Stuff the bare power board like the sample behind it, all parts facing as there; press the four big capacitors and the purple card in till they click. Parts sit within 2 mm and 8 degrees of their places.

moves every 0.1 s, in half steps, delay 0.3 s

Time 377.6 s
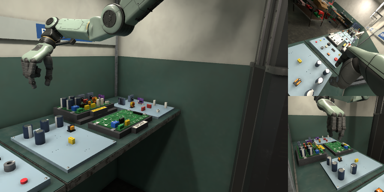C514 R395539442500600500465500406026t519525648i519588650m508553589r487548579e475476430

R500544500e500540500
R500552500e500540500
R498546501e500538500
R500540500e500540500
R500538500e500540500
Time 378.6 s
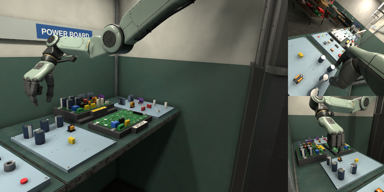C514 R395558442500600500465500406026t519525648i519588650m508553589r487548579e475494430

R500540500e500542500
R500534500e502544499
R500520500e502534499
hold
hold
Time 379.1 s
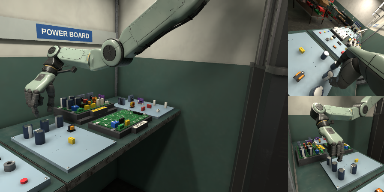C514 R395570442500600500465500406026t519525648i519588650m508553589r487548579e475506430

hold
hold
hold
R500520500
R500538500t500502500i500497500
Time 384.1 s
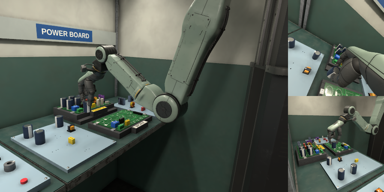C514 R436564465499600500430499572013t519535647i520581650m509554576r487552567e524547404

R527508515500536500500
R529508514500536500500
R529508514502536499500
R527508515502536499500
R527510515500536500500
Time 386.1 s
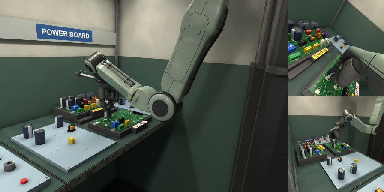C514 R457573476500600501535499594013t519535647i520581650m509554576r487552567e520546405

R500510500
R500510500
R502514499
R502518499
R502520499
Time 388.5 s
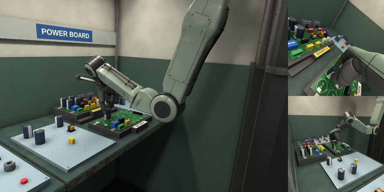C514 R457576475500600502532498595012t520537647i520583649m509554576r487552567e522546403

hold
Rt503525491i505470491
Rt500499500i500499500
Ri500501500
hold
Rt500501500i500500499
Rt500500499i500501500
R500488500t500498500i500502500
R501466502499500498500i500502500
R504452514499492498500
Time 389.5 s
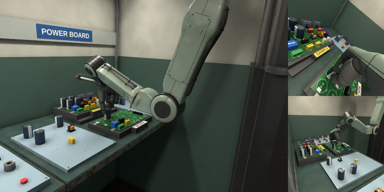C514 R457576475500600502532499595016t520534647i520585650m509554576r487552567e522546403

R506450534500476500500t500496500m500499505r500498504
R507460558498466501500t500490501i500505500m500499507r500497507
R510474580500462500500t500487501i500509500m500500507r500497508
R513486592500462500500i500507500m499500507r500499507
R514496596500462500500i500503501m499500506r500500505
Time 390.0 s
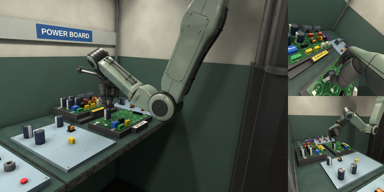C514 R457567479500600501524499597019t520532647i520588649m509553577r487551568e520546406

R511500596501462502500i500499501m500500505r500500503
R513504595501464502500i500498500m500500503
R513506595503464501500
R513508595503462501500
R513512595501462502500
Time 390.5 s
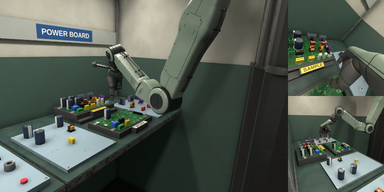C514 R460563503500600500487500599036t520519648i519595650m508553588r487549579e521543417

R515514594501464502500
R513516592501464502500
R512518590501464502500
R511520584501464502500
R510524573501464502500
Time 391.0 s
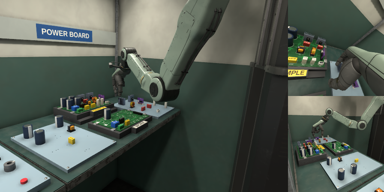C514 R464566530500600500453500588035t520519648i520594650m508553590r487549579e521537434

R506524556501464502500
R505522535500464500500
R503518519502470499500
hold
R500502500501496502500
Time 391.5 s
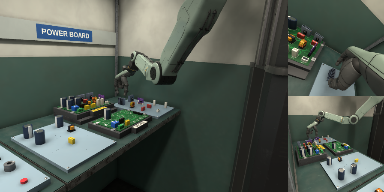C514 R467571551500600499426500567035t520519648i520594650m508553590r487549579e522523455

R499500498
hold
R499510498
R500530500
R500540500t500503500i500497500
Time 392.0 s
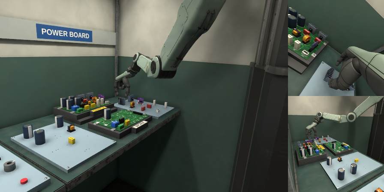C514 R467573554500600500417500555035t520519648i520594650m508553590r487549579e522519460

R500532500t500504500i500495500
R500520500t500504500
Rt499503500i500495500
Rt499503500i500496500
Ri500496500
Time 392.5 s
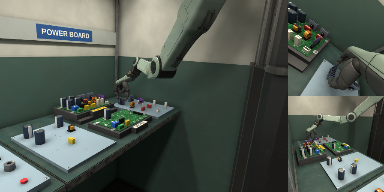C514 R467580554500600500417500556032t520521648i520591650m508553590r487549579e522519460

Rt500503500i500496500
Rt500502500i500497500
Rt501509499i501491498m500500497r500500498
R499490498t501517497i502484496m500500496r500500496
R500470500t501518496i502482496m500500496
R501456494500508500500t501520496i502482496m500500496r500500497
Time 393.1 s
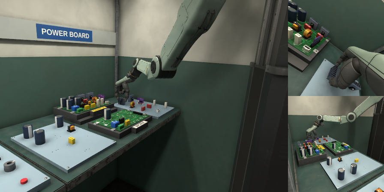C514 R467581554500600500417500556026t519524648i520586650m508553589r487549579e522519460

R503460486500522500500t502519496m500500496r500500497
R504472473500532500500m500500496r500500497
R504480463500536500500m500500496r500501497
R504486456500538500500m500500496r500501497
R506490455500538500500
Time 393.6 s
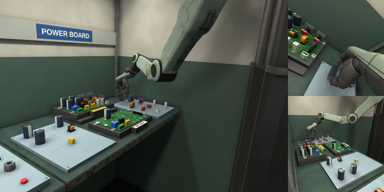C514 R468573552500600500424500565024t519526648i520585650m508553582r487549574e523522456

R508492454499536498500m500501497r500501497
R507494452499536498500
R507496452500536500500
R507498452500536500500t501519496r499501499
R507498452499536498500
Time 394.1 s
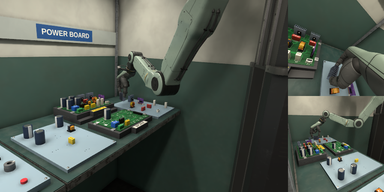C514 R470570540500600501451499587024t520526648i520585650m508553577r487550569e523533441

R505500453499536498500
R506500455499536498500
R508502454499536498500
R507502452499536498500
R505504453499536498500
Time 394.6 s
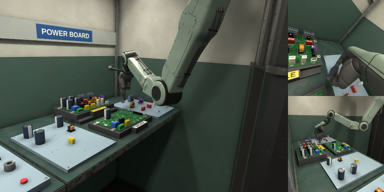C514 R472569526499600501485499599024t519526648i520585650m508554576r486551568e523540428

R505506453499536498500
R505508453499536498500
R505512458499536498500
R504514463499536498500
R502516474499536498500
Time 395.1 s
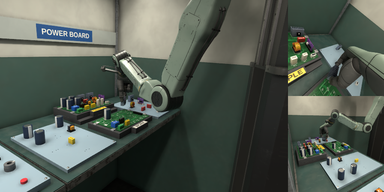C514 R474570514500600502520499598024t519526648i520585650m508554576r486551568e522543420

R500514486499536498500
R500512493499530498500
hold
hold
hold
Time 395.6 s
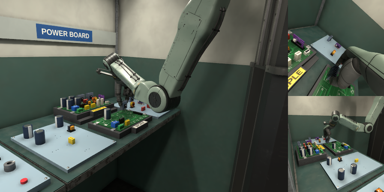C514 R475573506501600502552498585024t519526648i520585650m508554576r486551568e519543417

R500500500498500501500
R498504501498502501500
R499506503
R501506502
R502506499
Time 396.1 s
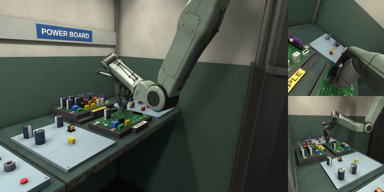C514 R475574506501600501555499583024t519526648i520585650m508554576r486551568e518542418

R501508497
R499510498
R500512500
R500508500
hold
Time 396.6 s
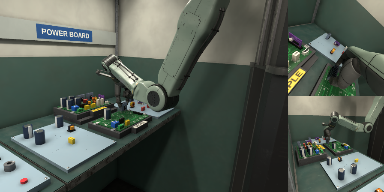C514 R475576506501600501556499583024t519526648i520585650m508554576r486551568e518542418

hold
R500500500
hold
hold
hold
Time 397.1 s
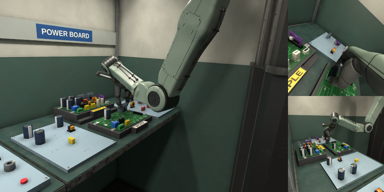C514 R475577506500600501556499583024t519526648i520585650m508554576r486551568e518542418

Rt501512498i502488498
Rt500503500i500497500
Rt500499500i500501500
hold
Rt500499500
Rt500499500i500501500
Rt500496500i500503500
Ri500504500
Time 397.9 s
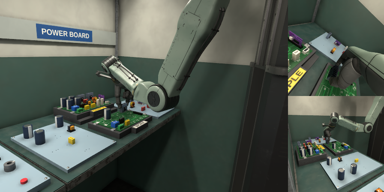C514 R475577506501600501556499583027t519524648i519587650m508554576r486551568e518542418

Rt500498500m500499503r500499502
Rm500499507r500499506
R500492500t501500500m500498509r501497508
R500472500m500500507r501498508
R501454504500496500500m500500506r500499505
R501452519500482500500r500500503
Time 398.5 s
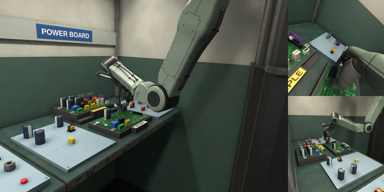C514 R475577506501600501556499583032t519521648i519591650m508553580r486550570e518542418

R505460535499468498500t500502500i500498500m500500503r500500502
R506462549500464500500t500506500i500494500
R506462559500464500500t500509500i501491500
R506466563500464500500t500501500i500499500
R506470563501464502500t500505499i500494499m500500499r500500499
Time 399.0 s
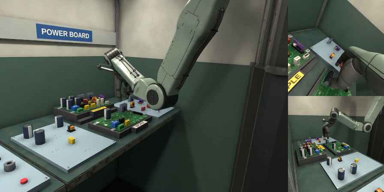C514 R475567510501600500544499590031t520521648i519591650m508552589r487548579e518541421

R506470563501464502500t500500501i500498500m500501500r500500501
R507470565501464502500t500503500i500496500r500500501
R506470566501464502500t500503500i500497500m500500501
R506474566500466500500t500505499i500496499m499500500r500500499
R506474566500466500500t500499500i500501500m499500500
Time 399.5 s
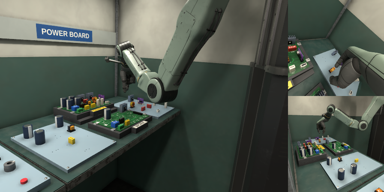C514 R476558527501600500511500599020t520528648i520583650m508552589r487548579e519537431

R506474566501464502500t500501500i500500501m500501500
R506476566501464502500t500505499i500495499m500500499r500500499
R507476568501464502500t500499500i499500500r500501500
R507478568501464502500t500499500i500499500m500500501r500500501
R506480566499464503500t500505499i501494499m500500499r500500499
